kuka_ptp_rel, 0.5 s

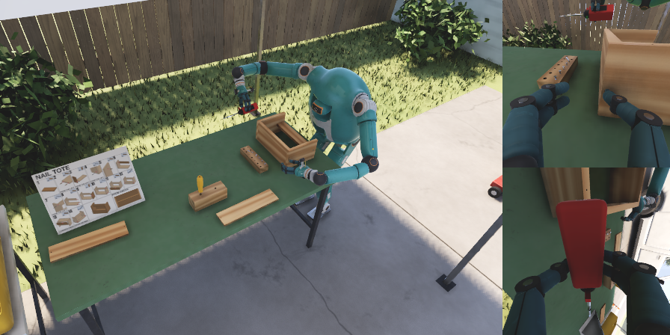R joints 56 75 -18 96 115 -75 -55, 530 -253 196, 17 70 -69, 5 70 72, 35, tips 0 -26 145, 12 26 146, -12 26 146. L joints 44 55 -23 83 133 -64 2, 522 170 74, 11 -96 -25, -99 -10 -4, 49, tips 0 34 146, 12 -33 146, -12 -33 146. Torso joints 422. Base. Camera 1548 1187 1359, -44 -58 -68, -82 56 5

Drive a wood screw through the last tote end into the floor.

R: PTP_REL {A1 -3.36, A2 2.78, A3 2.97, A4 1.72, A5 -2.73, A6 -3.69, A7 -18.25}
R: GRIP(20.2)
L: GRIP(49.9)
